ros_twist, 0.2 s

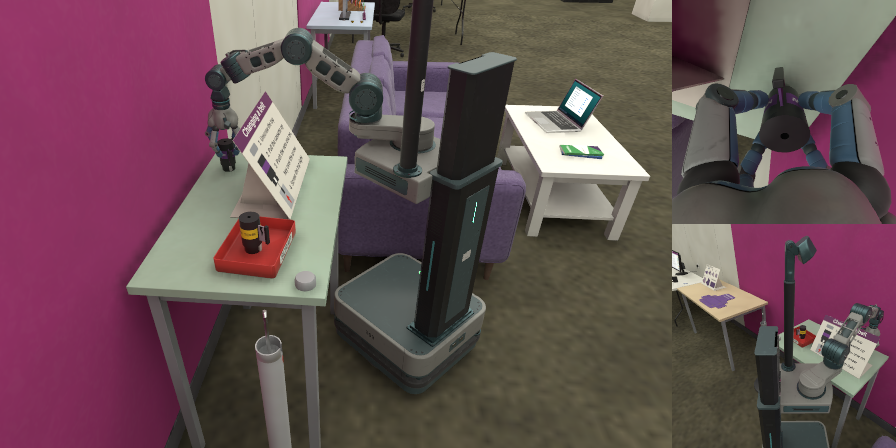R 550 447 82, 5 0 -100, 91 41 5, 60, tips 0 -40 157, 39 0 156, 0 39 156, -38 0 156. Base. Camera -898 1207 833, 62 -55 -56, -67 -75 0

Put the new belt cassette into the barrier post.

twist: {linear: {x: -0.002, y: 0.001, z: -0.044}, angular: {x: -0.04, y: 0.16, z: 0.00}}
gripper: {position: 0.068}
thumb: {thumb_x: 0.000, thumb_y: -0.018, thumb_z: 0.004}
index: {index_x: 0.025, index_y: 0.000, index_z: 0.007}
middle: {middle_x: 0.000, middle_y: 0.024, middle_z: 0.007}
ring: {ring_x: -0.025, ring_y: 0.000, ring_z: 0.007}
cmd_vel: {linear: {x: 0.000, y: 0.000}, angular: {z: 0.00}}
